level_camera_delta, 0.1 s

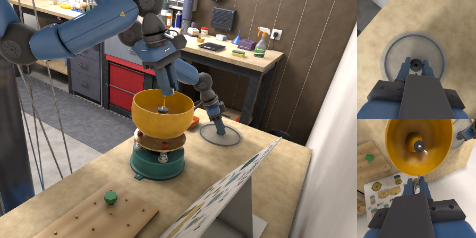R 10 270 678, 33 94 2, 60 -23 77, 19. L 249 542 977, 50 87 -3, -5 0 -100, 33. Camera 572, 6 47 88, 99 -12 0

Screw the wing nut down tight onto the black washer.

R495496546495479521482 L500500500500500500467
